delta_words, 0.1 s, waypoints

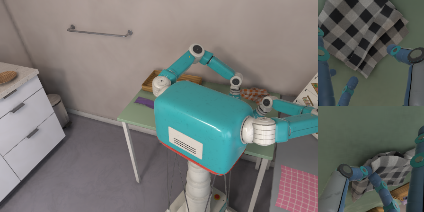R 446 1063 1083, -44 89 13, -87 -46 17, 0, tips 0 -7 120, 85 0 117, 0 4 118, -75 0 122. L 374 1020 1173, -6 98 -17, -97 -10 -23, 66, tips 0 39 123, 90 0 114, 0 -40 123, -95 0 110. Base. Camera 1095, -6 62 78, 100 9 0

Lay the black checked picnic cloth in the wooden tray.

R right 0 tipaway 1t500525479i500500500m500469469r500500500 L left 5 up 3 near 5 tipaway 1 ccw 2 tipright 2 open 1t500500500i504500497m500500500r499500499 B499500500
